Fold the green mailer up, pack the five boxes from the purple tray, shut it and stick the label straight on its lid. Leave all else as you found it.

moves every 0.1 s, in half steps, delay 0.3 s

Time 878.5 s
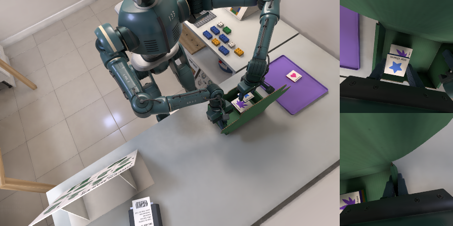C563 R536732340522590463415500447009e451671342 L562719371501600500415501448054e583642442

L502522499
L502506499
hold
hold
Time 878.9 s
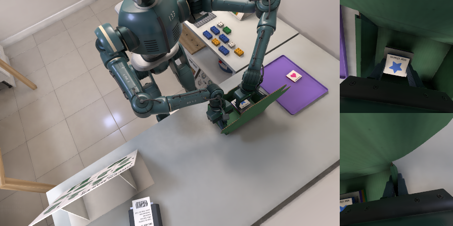C563 R536732340522590463415500447009e451671342 L561731370500600500415500447054e582649438

hold
L502502499501498502515
L502502499501498502514
L502502499500500500500
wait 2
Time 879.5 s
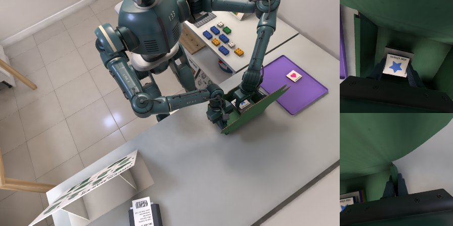C563 R536732340522590463415500447009e451671342 L561731370500600500415500447060e582649438

hold
L502480499e500482503
L502438499e502464512
L511420504e506462526
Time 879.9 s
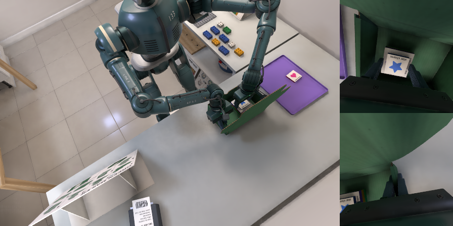C563 R536732340522590463415500447009e451671342 L561731370500600500415500447068e582649438

L528434516e509470536
L551462531501498502500e514486548
L571486543501496502500e517500559
L583500551e515502563
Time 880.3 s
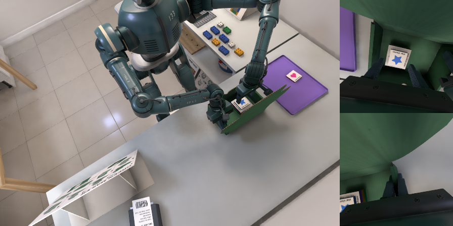C563 R536732340522590463415500447009e451671342 L563718372501600499415500447068e582643440

L586502554502496499500
L584504552502496499503
L586510551500496500500
L584516552500496500497
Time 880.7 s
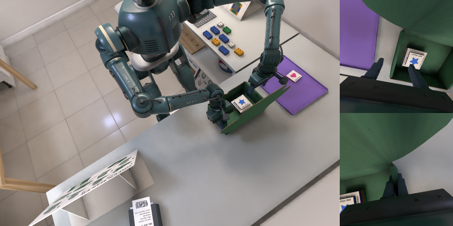C563 R536732340522590463415500447009e451671342 L579715382500600500416500445068e586642453

L584520552
L583524551502498499500e501510533
L582528549502496499500e500510526
L582528549500496500500e501512520
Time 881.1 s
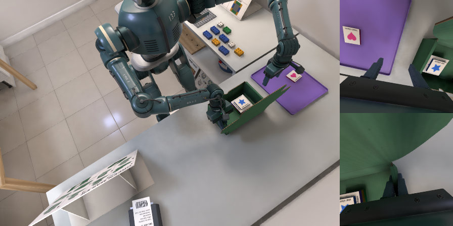C563 R536732340522590463415500447009e451671342 L597717393500600499418500443067e587645465

L582528552500496500500e501514514
L582528552e500512510
L582530552502496499500
L566522539
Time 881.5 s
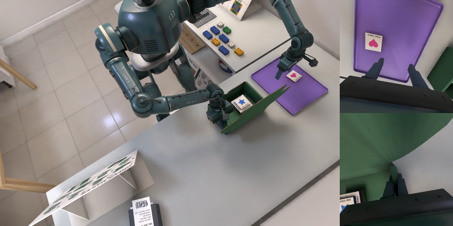C563 R536732340523590463415500447009e451671342 L616722405500600499419499441066e588648471

L530510517
L506502501
hold
hold
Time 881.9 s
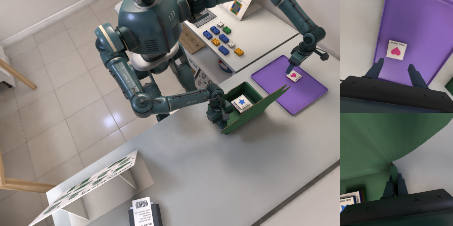C563 R536732340522590463415500447009e451671342 L631728414500600500421500439066e588651472

hold
L513520487
L522538477
L522544477
L519540482
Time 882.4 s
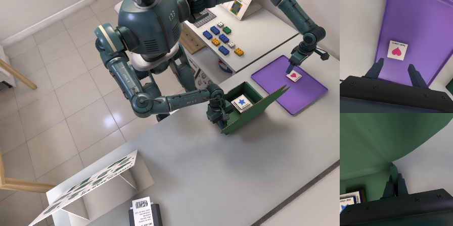C563 R536732340522590463415500447009e451671342 L631727414500600500421500439066e588651472

L511536488
L505532496
L502520499
L502508499
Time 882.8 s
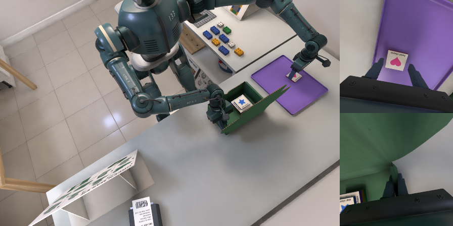C563 R536732340522590463415500447009e451671342 L635736410500600500421500439066e588656463

hold
L500502500500500500481
hold
L502502499
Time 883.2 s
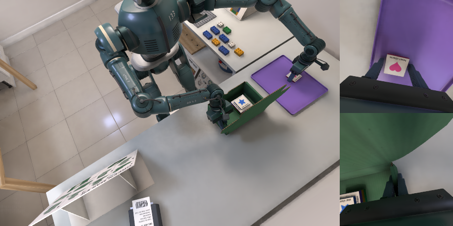C563 R536732340522590463415500447009e451671342 L635740409500600500421500439066e587658461

hold
hold
hold
L502502499500500500490
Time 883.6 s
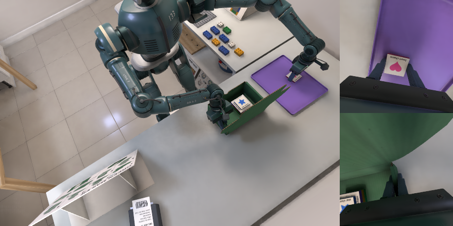C563 R536732340522590463415500447009e451671342 L635740409500600500421500439055e587658461

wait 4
L497468497
L488434492
Re498508501 L461434478501502502500e501460520
L434454461e499464514
L419464452501502502500e499474508
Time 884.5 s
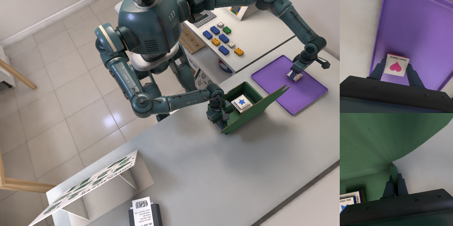C563 R536732340522590463415500447009e451671342 L635735409501600499421500439054e588657462

L414466452501504502500e498478504
L413466450498504501500e499480496
L413466450498504501500e498480488
L411470449e498482478
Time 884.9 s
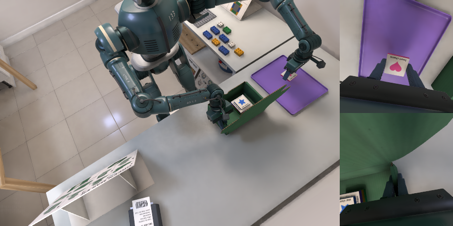C563 R536732340522590463415500447009e451670342 L619724401501600500420500440054e588649466

L408478448501504502500e496482470
L408488448e495488463
L408496448500504503500e493490454
L408502448500504503500e491490448
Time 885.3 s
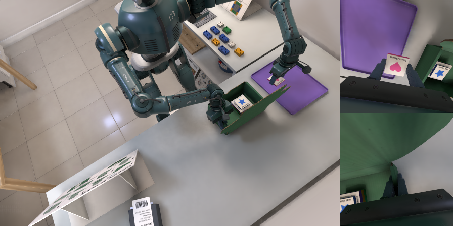C563 R536732340522590463415500447009e451670342 L599716390501600500418500443054e587645464

L407502450500504500500e488492445
L407504450500504500500e485492440
L414510452e481496436
L440538464500502503500e486512452
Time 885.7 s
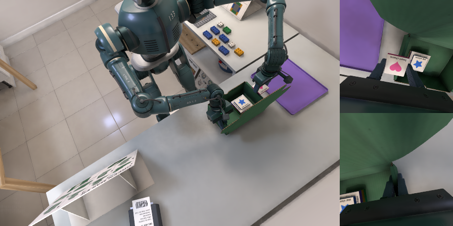C563 R536732340522590463415500447009e451671342 L578715379500600500416500445054e586642454

L468566480e491528464
L491568492
L500550497
L502526499
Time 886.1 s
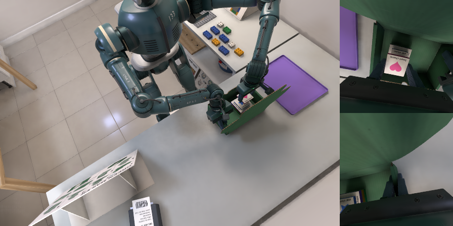C563 R536732340523590463415500447009e451671342 L562721371500600500415500447054e582642441

hold
L502502499
hold
hold
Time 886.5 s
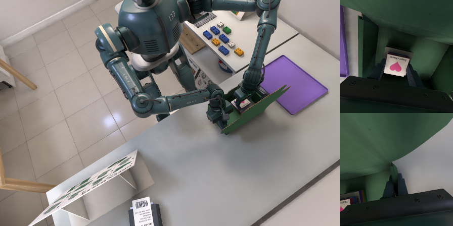C563 R536732340523590463415500447009e451671342 L561729370500600500415500447054e581647438

L503502500500500500514
hold
hold
hold
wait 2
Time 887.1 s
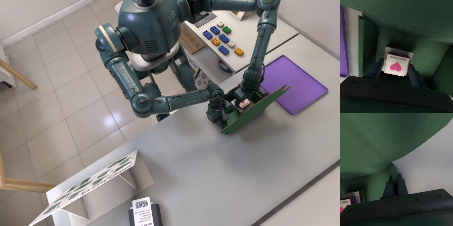C563 R536732340523590463415500447009e451671342 L561729371500600500415500447068e582647438

L500486497
L500460497
L502442499
L502438499
L502452499
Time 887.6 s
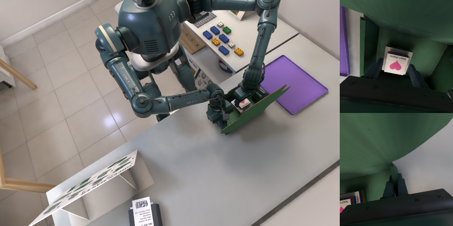C563 R536732340523590463415500447009e451671342 L561727370500600500415500447068e582646438

L502480499
Le497490497
hold
hold
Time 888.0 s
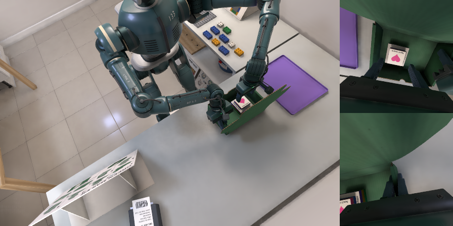C563 R536732340523590463415500447009e451671342 L561715371500600499415500447068e582641441

L502502499
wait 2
R491510495 L503486497493520504466
R477502488 L504472499484538506500
R453498471 L503466500481544508500
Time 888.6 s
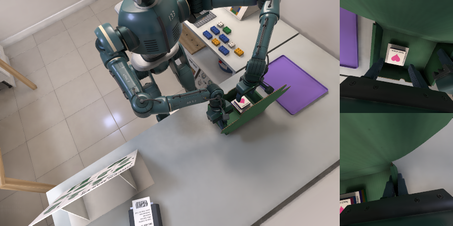C563 R536732340523590463415500447009e451670342 L561715371500600500415500447068e582640440

R436498460 L500464500481546508500
R432498455 L501464502481546508500
R430498456 L500466503481544508500
R432498458 L500466503481544508500
